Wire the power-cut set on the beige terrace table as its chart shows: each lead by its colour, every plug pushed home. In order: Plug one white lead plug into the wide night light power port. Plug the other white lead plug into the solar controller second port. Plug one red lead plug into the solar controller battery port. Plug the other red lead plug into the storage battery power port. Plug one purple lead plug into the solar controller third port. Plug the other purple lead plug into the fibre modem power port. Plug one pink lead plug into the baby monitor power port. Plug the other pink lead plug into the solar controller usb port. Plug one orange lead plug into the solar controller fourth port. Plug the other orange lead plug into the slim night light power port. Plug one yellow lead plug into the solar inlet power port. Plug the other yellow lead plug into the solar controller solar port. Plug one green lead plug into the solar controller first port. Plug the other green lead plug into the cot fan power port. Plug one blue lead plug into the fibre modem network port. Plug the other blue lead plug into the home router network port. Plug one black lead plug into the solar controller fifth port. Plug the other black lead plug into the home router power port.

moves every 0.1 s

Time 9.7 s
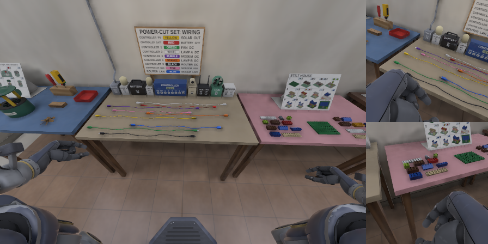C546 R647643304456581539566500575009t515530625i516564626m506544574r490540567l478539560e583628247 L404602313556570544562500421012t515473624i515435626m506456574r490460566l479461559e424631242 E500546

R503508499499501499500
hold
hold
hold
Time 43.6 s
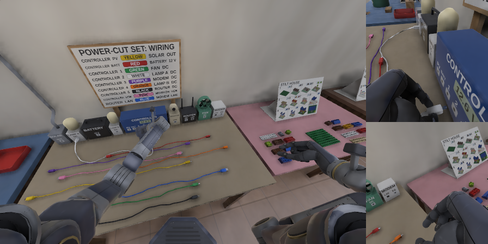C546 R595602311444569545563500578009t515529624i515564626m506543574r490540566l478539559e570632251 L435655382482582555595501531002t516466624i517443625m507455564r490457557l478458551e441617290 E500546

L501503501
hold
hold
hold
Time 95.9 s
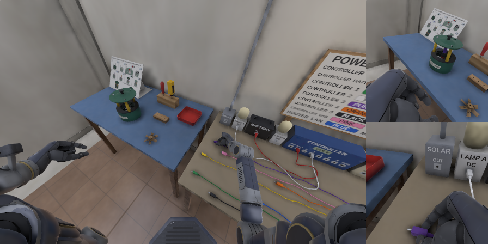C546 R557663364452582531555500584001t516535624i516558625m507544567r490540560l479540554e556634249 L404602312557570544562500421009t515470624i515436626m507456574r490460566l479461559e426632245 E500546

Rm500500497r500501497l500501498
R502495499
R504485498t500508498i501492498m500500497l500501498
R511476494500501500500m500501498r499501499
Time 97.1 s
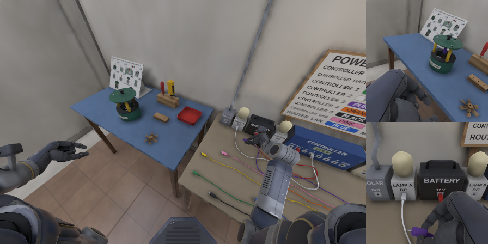C546 R593638348463582545577500564002t515534624i516558626m507545563r490543556l478541551e557634249 L404602312557569544562500421009t515470624i515436626m507456574r490460566l479461559e426632245 E500546

R549489479500514500500
R549491479500514500500e510499504
R550492480500514500500i501492497m500500501
R551494480499515500500
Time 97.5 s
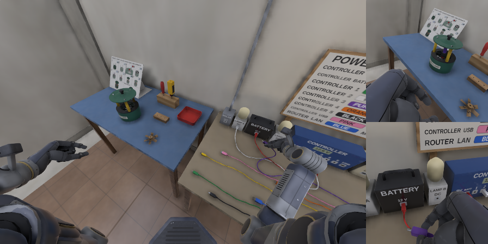C546 R616634340473582551589500546002t515534624i516558626m507545563r490543556l478541551e560634251 L404602312557569544562500421009t515470624i515436626m507456574r490460566l479461559e426632245 E500546

R550496480500515500500
R550498480500516500500
R551498480500517499500
R551500481500518499500t501508498
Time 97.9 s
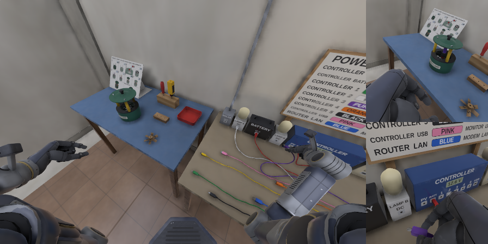C546 R638633331487582556597500523002t515534624i516558625m507545564r490543556l478541551e565633255 L404602312557570544562500421009t515470624i515436626m507456574r490460566l479461559e426632245 E500546

R550502482500518500500
R549504483500518500500t502510497i502490497m500500499
R548505484500519499500t502512496i502489496
R546507486500520499500t501514495i502487495
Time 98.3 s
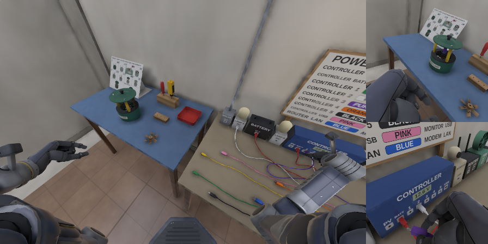C546 R660635324503582558600500495001t516535624i516558625m507545563r490543556l478541551e571630259 L404602312557570544562500421009t515470624i515436626m507456574r490460566l479461559e426632245 E500546

R543509488499520500500t501515495i502485495
R539511490499519500500t502516494i503484494
R535513493500519499500
R532515495500520499500
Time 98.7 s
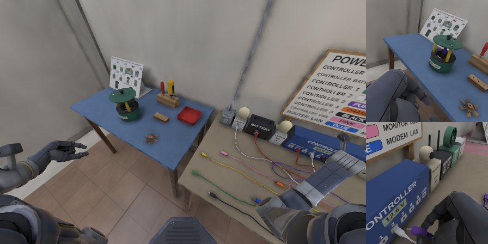C546 R678641320519582554594500467001t516535624i517558626m507545563r490543556l478541551e577627265 L404602312557570544562500421009t515470624i515436626m507456574r490460566l479461559e426632245 E500546

R528518498500520499500i502483493
R523520502500517499500
R516521506500514500500
R509519509500510500500
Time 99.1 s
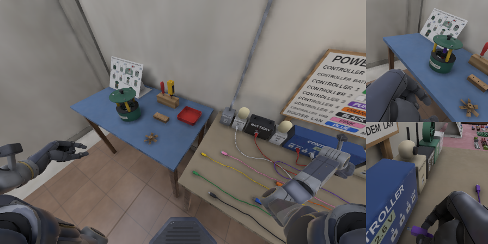C546 R688649321531582549584501446001t516535624i516557625m507545563r490543556l478541551e582622271 L404602312556570544562500421009t515470624i515436626m507456574r490460566l479461559e426632245 E500546

R503518510
R500515509t501513496i503487495
R498511507t500508498i501492497
R498507505t500507498i501493498
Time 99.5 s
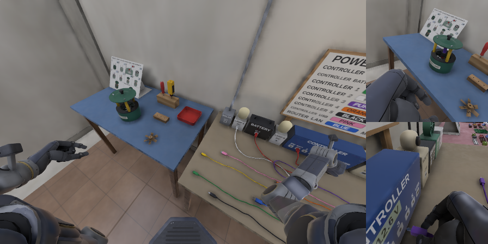C546 R688655325532582548583500444002t516534624i516558625m507545563r490543556l478541551e583621273 L404602312556570544562500421009t515470624i515436626m507456574r490460566l479461559e426632245 E500546

Rt500507498
hold
Rm500500501
hold
R500500501499500500500
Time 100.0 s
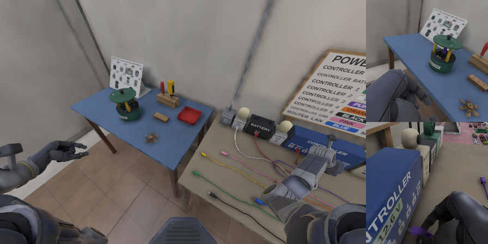C546 R688656325532582548583500444002t516535624i516558626m507545563r490543556l478541551e583620273 L404602312556570544562500421009t515470624i515436626m507456574r490460566l479461559e426632245 E500546

R502500504498501501500
R503499505498501501500
R503499504498501501500
R502500503
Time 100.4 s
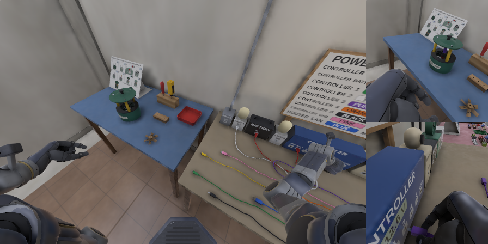C546 R689656327532584545582499443002t516535624i516558626m507545564r490543556l478541551e585618275 L404602312556570544562500421009t515470624i515436626m507456574r490460566l479461559e426632245 E500546

R502499504
R502499502
R501499501
hold
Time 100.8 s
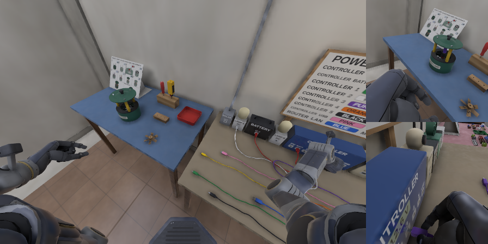C546 R690656328532584545582499443000t515536624i516557625m507545564r490543556l478541551e586617276 L404602312557570544562500421009t515470624i515436626m507456574r490460566l479461559e426632245 E500546

Rt501507498i501492497
Rt501509497i502490496
R501500501t502515495i503484494
R501500502501502500500t503521492i504478491
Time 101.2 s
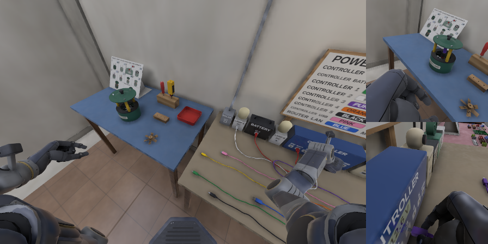C546 R690656329532584544582500443001t515535624i516557625m507545564r490543556l478541551e586617277 L404602312557570544562500421009t515470624i515436626m507456574r490460566l479461559e426632245 E500546

R502500504501504500500t503524490i504476489m499500499
R502500506500505500500t504525490i505474488
R502500507500505500500
R502499508500505499500t506525490
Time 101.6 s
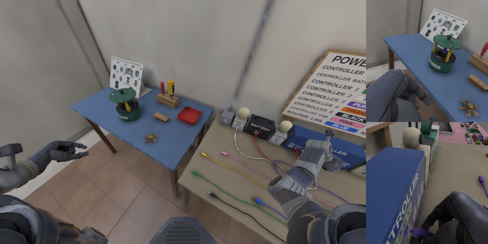C546 R691656330534584542578500437000t513536624i516557625m506545563r490543556l478541551e588614279 L404602312557569544562500421009t515470624i515436626m507456574r490460566l479461559e426632245 E500546

R502500508500505499500
R502499509501504500500
R502500508501502500500t509524490
R502500506
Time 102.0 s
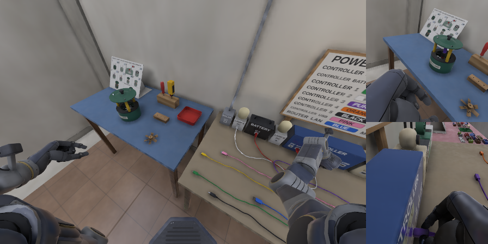C546 R691656331537584540573500432000t512536623i516558626m506545563r490543556l478541551e590612281 L404602313557569545562500421009t515470624i515436626m507456574r490460566l479461559e426632245 E500546

hold
Rt510524490
hold
hold
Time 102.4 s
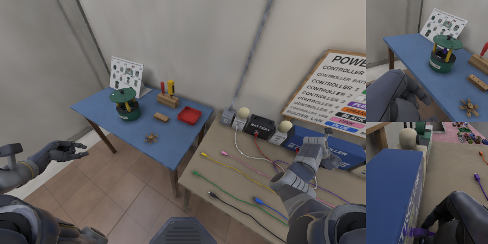C545 R691656331537584540573500432000t512537623i516558626m506545563r490543556l478541551e590611281 L404602313557569545562500421009t515470624i515436626m507456574r490460566l479461559e426632245 E500546

R501501502501496500500
R501501499501492500500
R500501497500490500500
R500500496500491499500
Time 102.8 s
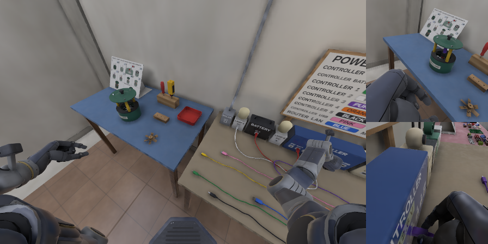C546 R691656330533584544580500441000t515536624i516557626m506545563r490543556l478541551e588614278 L404602312556570544562500421009t515470624i515436626m507456574r490460566l479461559e426632245 E500546

R500500497
R500500497500498500500t506518493i503481492r500500499
Rt506521492i504480491
Rt505518494i503482493
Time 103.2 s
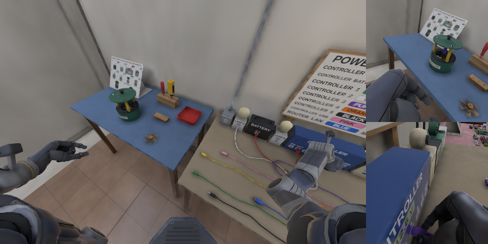C546 R691656329531584545582499443001t517535624i516557625m506545563r490543556l478541551e587616277 L404602312556570544562500421009t515470624i515436626m507456574r490460566l479461559e426632245 E500546

Rt504515495i503486495
Rt501505499i501495499 L500503497
R499498498t500500499i500501500 L500505496500501500500
R495488495t500498500i499502500 L500507495500501501500
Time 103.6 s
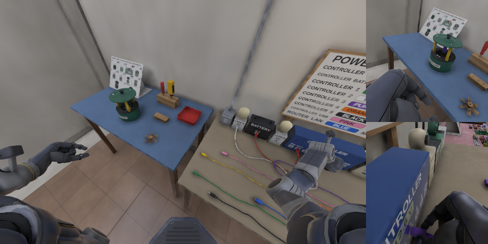C546 R690655329531584545582499443003t517533624i516558626m506545563r490543556l478541551e587616277 L404603312557570544561500421009t515470624i515436626m507456574r490460566l479461559e427632245 E500546

R489477491t500498499i499503499 L500508495499501501500
R479468489501499500500t500496500i499504500 L500508494499501501500
R470465489501496500500t499497500i499505500m500499505r500497503l500500503e481516487 L500509493499502501500
R464465488501491499500m500499504r500498506l500499503e480518482 L500511493499502501500
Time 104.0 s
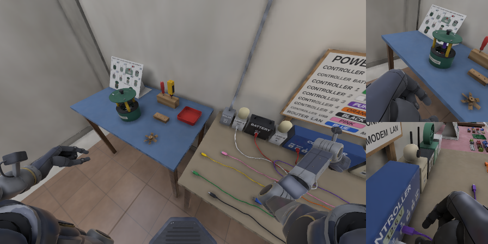C546 R680642325530583547584500446008t516530624i515563626m506544565r490541557l478541553e580622273 L405607309556571542559500419009t515470624i515436626m507456574r490460566l479461559e431633244 E500546

R461467489502486499500m500499508r500499505l501497504e479517480 L501512493499502501500
R460469489502483500500t499500500r500500503l501498505e481515479 L501512492499502502500
R459471490502482500500r500500502l500500503 L500513491498503502500
R459473491503481499500m500500502r500500502l500500503 L500514491498503502500
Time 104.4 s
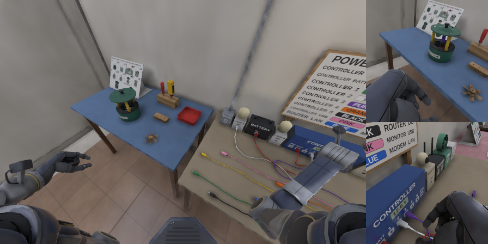C546 R662629320519581555595500468009t515530624i515564626m506543571r490541562l478539557e572628265 L405613306556574538556500417009t515470624i515436626m507456574r490460566l479461559e435634243 E500546

R460475492503481499500m500500502r500500502 L501514491499503502500
R461477492503481500500m500500502r500500502 L501514491499503503500
R462479493503481501500m500500502r500500502l500500501 L501514491498504503500
R463480493503481501500m500501502r500500502 L501513492498504502500
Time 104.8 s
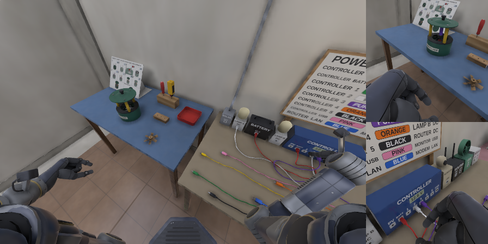C546 R645619318503578562600500495009t515530624i515564626m506543573r490541564l478539559e566632258 L405620302555577533552500414009t515470624i515436626m507456574r490460566l479461559e440635242 E500546

R463481493502481500500 L501513492498503502500
R463482494502481500500r500499501 L501513492499503502500
R465483495503481501500 L501512493499503502500
R466484495503481502500 L500510495499503502500
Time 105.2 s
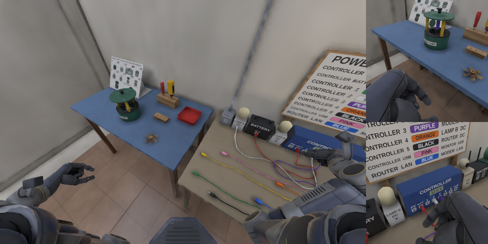C546 R628611315486576563597500523009t515530624i515564626m506544574r490540566l478539559e565633255 L406625299554579530548500412009t515470624i515436626m507456574r490460566l479461559e444635242 E500546

R466485495503481502500 L500510495499502502500
R466486495503481502500 L501510495499502502500
R467487496502481502500 L501509496499502502500
R468488496502481502500 L500507497
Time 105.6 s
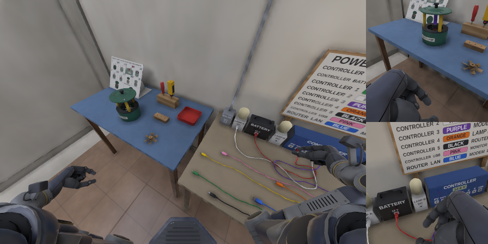C546 R613605313467574559587500549009t515530624i515564626m506544574r490540566l478539559e566632255 L406629297553581527545500411009t515470624i515436626m507456574r490460566l479461559e447635242 E500546

R469489496503481502500 L500507497499501501500
R471490497503481502500 L500507497499501501500
R474492498502482502500 L500506498500501501500
R479495498501485502500 L500505499500501501500
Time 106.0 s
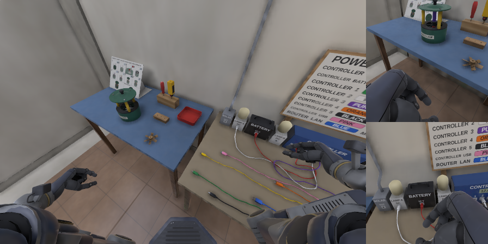C546 R600601312451571550572500570009t515530624i515564626m506544574r490540566l478539559e568632257 L406632297552581526544500410009t515470624i515436626m507456574r490460566l479461559e449635241 E500546

R484498498501488502500 L500505499
R489501499501491501500 L500505499
R492503499501494501500 L500505499
hold
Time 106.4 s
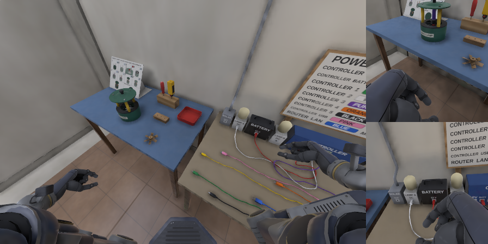C546 R595602311444570545563500578009t515530624i515564626m506544574r490540566l478539559e568632257 L406634296552582525543500410009t515470624i515436626m507456574r490460566l479461559e450635241 E500546

hold
hold
B500499499
B500495497
B500490494
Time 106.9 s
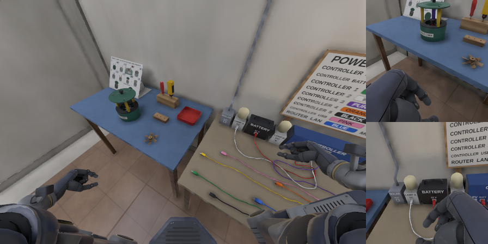C546 R595602311444570545563500578009t515530624i515564626m506544574r490540566l478539559e568632257 L406634296552582525543500410009t515470624i515436626m507456574r490460566l479461559e451635241 E500546

B499485490
B499480487
R501500499 B498475484
B498471481
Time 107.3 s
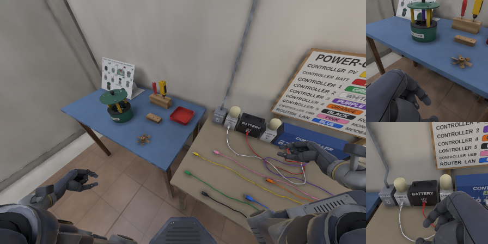C546 R595602311444569545563500578009t515530624i515564626m506544574r490540566l478539559e568632257 L406634296552582525543500410009t515470624i515436626m507456574r490460566l479461559e450635241 E500546

B498466477
B498462474
B497457472
B496453469
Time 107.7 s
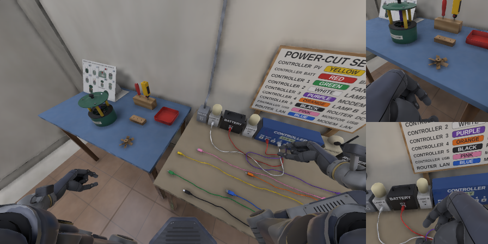C546 R595602311444570545563500578009t515530624i515564626m506544574r490540566l478539559e568632256 L406634296552582525543500410009t515470624i515436626m507456574r490460566l479461559e450635241 E500546

B496449466
B496446464
B496443462
B495440460
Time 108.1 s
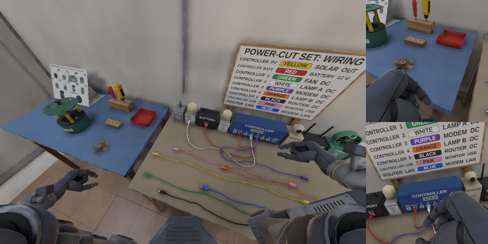C546 R595602311444569545563500578009t515530624i515564626m506544574r490540566l478539559e568632256 L406634296552582525543500410009t515470624i515436626m507456574r490460566l479461559e450635241 E500546

B495437458
B494434457
B494432455
B494430454
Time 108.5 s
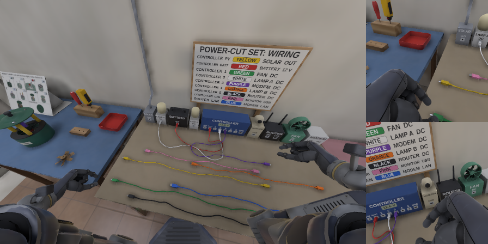C546 R595602311444569545563500578009t515530624i515564626m506544574r490540566l478539559e568632256 L406634296552582525543500410009t515470624i515436626m507456574r490460566l479461559e450635241 E500546

B494429453
B494428452
B494427451
B494427451
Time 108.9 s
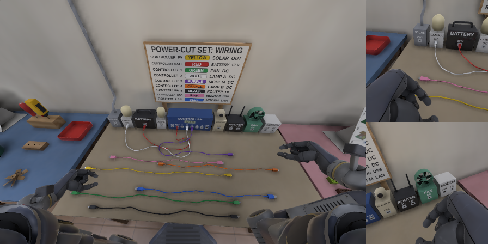C546 R595602311444569545563500578009t515530624i515564626m506544574r490540566l478539559e568632256 L406634296552582525543500410009t515470624i515436626m507456574r490460566l479461559e450635241 E500546

B493427452
B493427452
B494427452
B494429452
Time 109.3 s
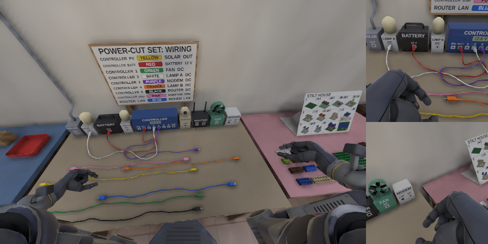C546 R595602311444569545563500578009t515530624i515564626m506544574r490540566l478539559e568632257 L406634296552582525543500410009t515470624i515436626m507456574r490460566l479461559e450635241 E500546

B494430454
B494432455
B494434456
B494436457
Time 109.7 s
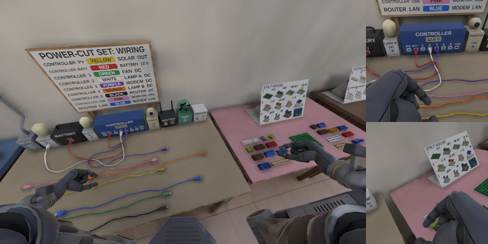C546 R595602311444569545563500578009t515530624i515564626m506544574r490540566l478539559e568632256 L406634296552582525543500410009t515470624i515436626m507456574r490460566l479461559e450635241 E500546

B495438459
B496441461
B496445464
B496449466
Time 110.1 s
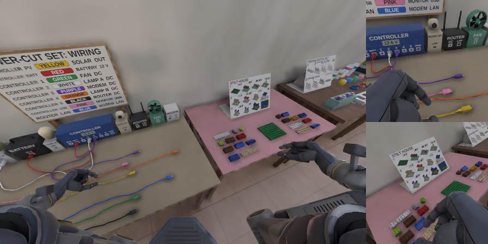C546 R595602311444569545563500578009t515530624i515564626m506544574r490540566l478539559e567632256 L406634296552582525543500410009t515470624i515436626m507456574r490460566l479461559e450635241 E500546

B497452468
B497456471
R499500500 B497460474
B498465477
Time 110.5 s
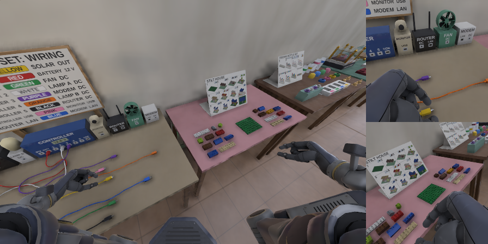C546 R595602311444569545563500578009t515530624i515564626m506544574r490540566l478539559e567632256 L406634296552582525543500410009t515470624i515436626m507456574r490460566l479461559e450635241 E500546

B498469480
B498474483
B499479486
B499484489
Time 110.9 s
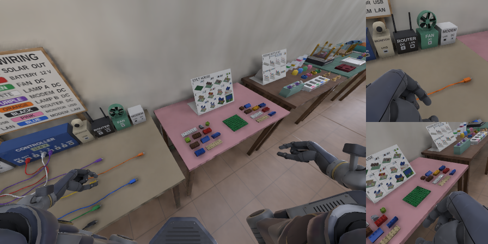C546 R595602311444569545563500578009t515530624i515564626m506544574r490540566l478539559e567632257 L406634296552582525543500410009t515470624i515436626m507456574r490460566l479461559e450635241 E500546

B499489492
B500494496
hold
hold
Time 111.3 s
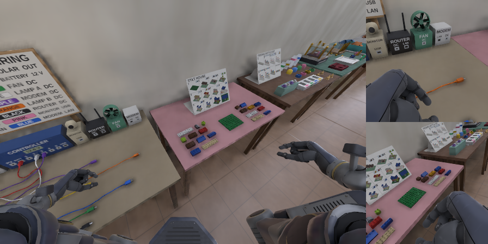C546 R595602311444569545563500578009t515530624i515564626m506544574r490540566l478539559e567632257 L406634296552582525543500410009t515470624i515436626m507456574r490460566l479461559e450635241 E500546

hold
L500500499
hold
hold
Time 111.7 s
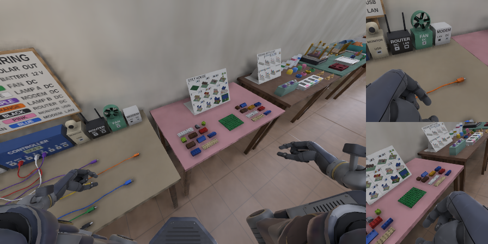C546 R595602311444569545563500578009t515530624i515564626m506544574r490540566l478539559e568632257 L406634296552582525543500410009t515470624i515436626m507456574r490460566l479461559e450635241 E500546

hold
L490503505500499500500
L479506512
L470507517500498500500
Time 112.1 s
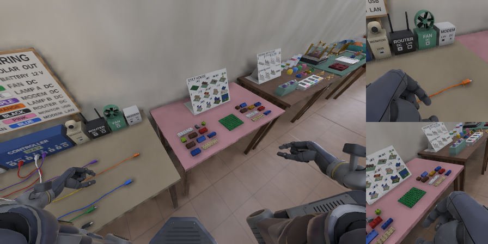C546 R595602311444569545563500578009t515530624i515564626m506544574r490540566l478539559e568632257 L400636300552582526544500410009t515470624i515436626m507456574r490460566l479461559e446635242 E500546

L463507521500496500500
L460507523500496500500
L459507524500496501500
L458507524500495501500
